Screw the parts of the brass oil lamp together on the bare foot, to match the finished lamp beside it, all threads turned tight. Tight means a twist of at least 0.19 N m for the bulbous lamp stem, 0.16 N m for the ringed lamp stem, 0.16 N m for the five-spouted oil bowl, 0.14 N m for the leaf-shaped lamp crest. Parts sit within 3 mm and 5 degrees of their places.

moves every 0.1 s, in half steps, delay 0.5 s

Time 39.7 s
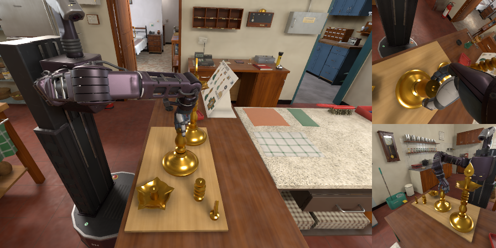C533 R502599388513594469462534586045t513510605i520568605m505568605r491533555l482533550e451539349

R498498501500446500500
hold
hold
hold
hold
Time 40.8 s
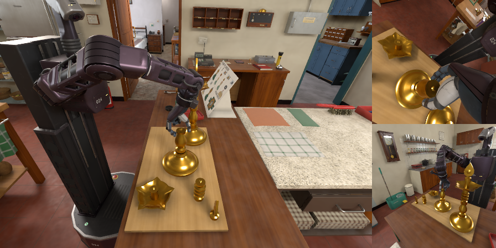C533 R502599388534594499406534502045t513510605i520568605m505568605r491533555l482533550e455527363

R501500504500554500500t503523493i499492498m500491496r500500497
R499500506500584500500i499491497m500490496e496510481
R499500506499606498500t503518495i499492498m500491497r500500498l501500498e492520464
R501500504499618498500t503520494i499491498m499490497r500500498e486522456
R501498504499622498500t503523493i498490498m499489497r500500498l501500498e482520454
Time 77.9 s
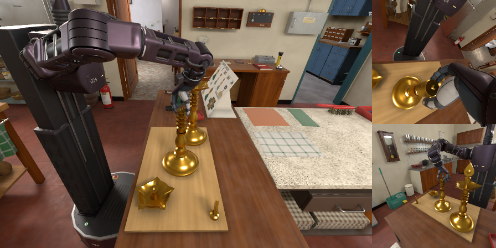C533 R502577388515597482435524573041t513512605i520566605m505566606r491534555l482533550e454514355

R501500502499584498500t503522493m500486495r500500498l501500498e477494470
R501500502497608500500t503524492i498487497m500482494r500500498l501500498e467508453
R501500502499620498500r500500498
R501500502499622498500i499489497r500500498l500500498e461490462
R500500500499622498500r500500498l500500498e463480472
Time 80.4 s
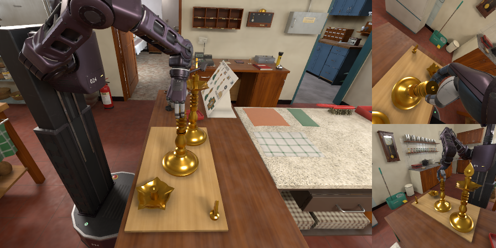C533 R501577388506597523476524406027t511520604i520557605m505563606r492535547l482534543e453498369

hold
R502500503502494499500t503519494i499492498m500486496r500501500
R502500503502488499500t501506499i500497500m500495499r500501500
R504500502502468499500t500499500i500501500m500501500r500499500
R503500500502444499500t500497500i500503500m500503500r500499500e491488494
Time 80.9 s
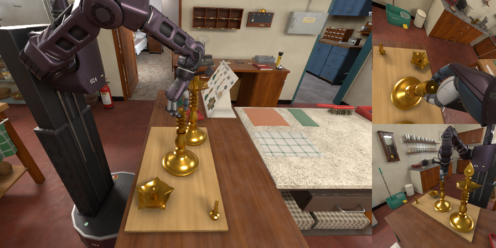C533 R501577388518597515427523435027t513521604i520557605m505563606r492535547l482535543e456499375

R503500500503414500500t500495500i500505500m500506500
R504500502501392502500t500492500i500508500m501506499r500500503l500500501
R502500503500380500500t500494500i501508500m501500499r500499503l500499504e475482468
R500500503500378500500t500497500r500499506e474492452
R500498503500376500500i500501500l500499502e473508431
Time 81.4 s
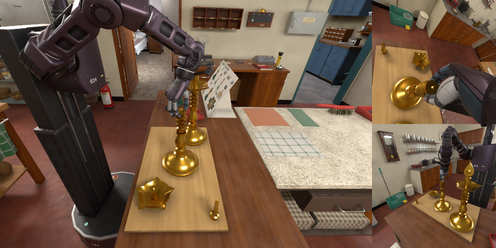C533 R501577388516597517433523430029t512520604i520558605m504564606r492536547l482535543e456498375

R501498504502380499500i500498500r500500502l500500501e475528415
R501500504502378499500r500500503l501499503e473544406
R501500504502380499500r500500502e473558409
R500498503500380500500
R500498503500380500500
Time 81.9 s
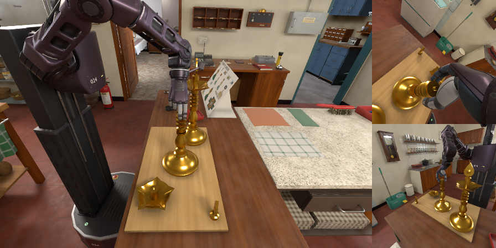C533 R502577388496597524512524404043t512512604i520568605m505568605r492534551l482534546e451495368

R499498506500378500500
R499500506500378500500
R498500504500376500500
R497500502500378500500
R497500502500378500500e511544492
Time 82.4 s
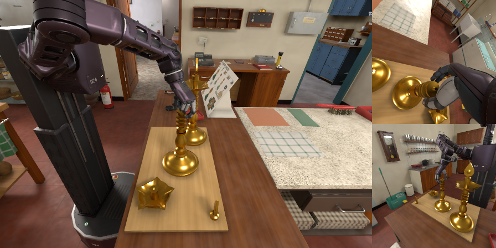C533 R502577388477597510589525462042t512512604i520566605m505567605r492534555l482533550e445505348

R496500505500376500500
R496500505500376500500e530530518
R496500505501376502500e535522529
R497498502501378502500e537494542
R497500502500380500500e537474552
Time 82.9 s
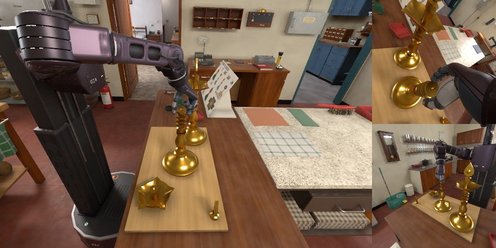C533 R502577388480597485578525557042t512512604i520566605m505567605r492534555l482533550e442516339

R497498502502392499500e530464553
R497498502502410499500e525458553
R497498502500446500500
R498498501e507482520
hold
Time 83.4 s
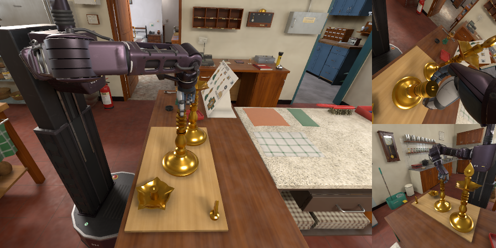C533 R502577388502597476489524596042t512512604i520566605m505567605r492534555l482533550e449522344

hold
hold
R498498504499502498500t500512500i500488500m500488500
R498498504499504498500
R498500501500506500500t500511500i500490500m500491500
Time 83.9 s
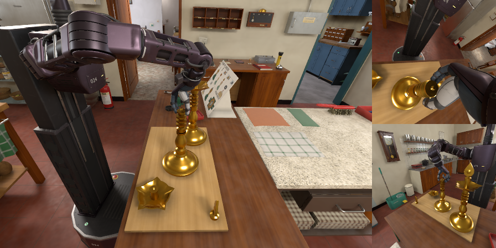C533 R502577388515597482435523573042t512512604i520566605m505567605r492534555l482533550e454515354

R500500500500512500500t501504499i499501500m499496498
R500500500500532500500t502515496i499497498m499492496r500500498l500501498
R500502500499556498500t503524491i498491496m499487494l500500498
R501500502497586500500m499486495r500500497
R501500502497608500500t503524492i499487497m500482494l501500498e467502457
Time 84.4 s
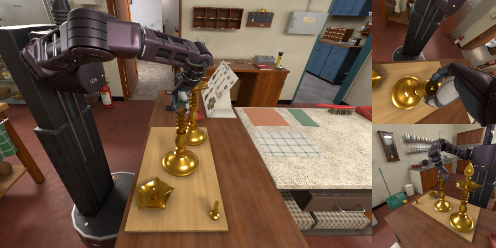C533 R502576389516597482436524573029t512518605i520558605m506563607r492534555l482533550e454514354

R501500502499620498500r500500498e461502452
R500500500499622498500r500500498l501500498e461494459
R500500500500622500500t504526491i498489497r499500498l500500498e465484471
R498500501500624500500e471484479
R498500501497624500500r500500498l500500498e480478492
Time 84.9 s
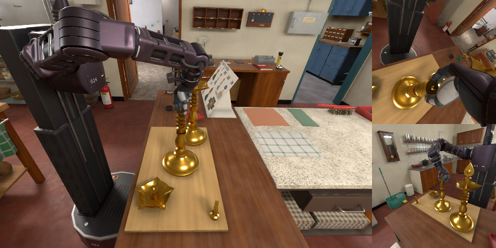C533 R502577388508597477466524591027t512520604i520558604m505563605r492534553l482533548e451513351

R498500501497624500500e490482500
R498500501498624501500e501492504
R498500501498622501500t506526491r500501499l500501499e509494513
R497500502498622501500
R497500502498622501500
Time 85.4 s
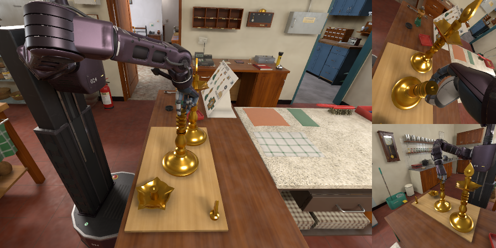C533 R502577388485597482560524576027t511520604i520557605m506563606r492534550l482533545e443512342

R498500504498624501500e531468554
R498500504498624501500r499501499l500501500e533466565
R498500504500624503500e534470569
R498500504500622503500e531472571
R498500504500624503500e527470581
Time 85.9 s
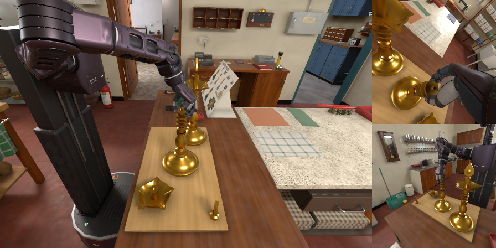C533 R502577388476597504596524487027t511520604i520557605m506563606r492534548l482534543e443509344

R499500506500622503500e524478576
R499500506500622500500e523488567
R499500506500620500500
R499500506500606500500t508526491m499482494r500501499e517506535
R501500504502586499500e512504528
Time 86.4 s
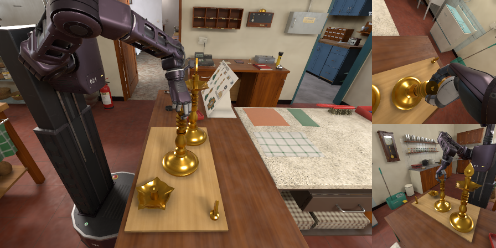C533 R501577388491597523536524410027t511520604i520557605m506563606r491535547l482535543e450501358

R502498503502550499500
R502498503502522499500
hold
hold
R504498502502496499500t503519494i499491498m499487496
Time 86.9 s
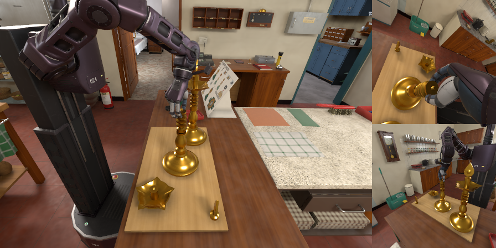C533 R501577388513597519444523421027t511520604i520557605m506563606r491536547l482535543e455499373

R504500502502488499500t501507499i500497500m500495499
R504500502502468499500t500499500i500501500m500501500
R503500500502444499500t500497500i500503500m501503500
R506500501502414499500t500495500i500505500m501506500e484482487
R504500502502392499500t500492500i500507500m500506499r500499504l500500501
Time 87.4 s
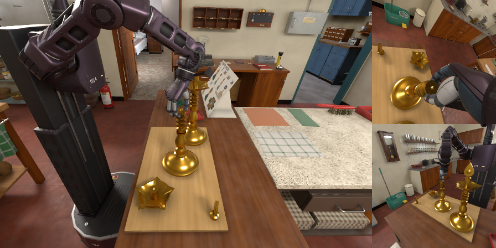C533 R501577388517597515427523436027t513520604i520557605m505563606r491536547l482535543e456499375

R500500503500382500500t500494500i500508500m500501499r500499503l500498505
R500500503500378500500t500497500i500505500m500498499r500498506l500499503
R500498503500378500500i500501500r500500503l501498503e473510431
R501498504502376499500t500501500i500499500r500501503l501499502e474528414
R501498504502378499500r500500502l501499502e473546406
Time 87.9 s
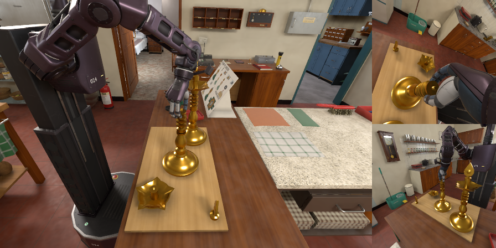C533 R502577388511597521454524414033t513517604i520561605m505566606r491536547l482535543e455497374

R501500504500380500500r500500502e474556411
R501500504500380500500l500500501
R501500504500380500500r500499501
R498498504502380499500
R498498504502378499500l500501501
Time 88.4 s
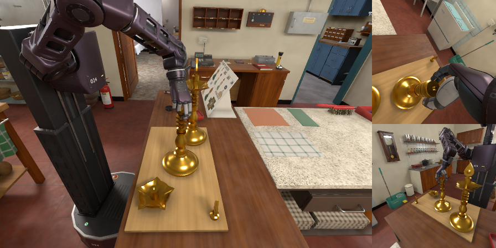C533 R502577389487597521550525417042t513512604i520567605m505567605r491535553l482532548e449498360

R498500504500378500500
R498500504500378500500
R498500504500378500500
R497500502500378500500e521540505
R495500503500378500500e528526519
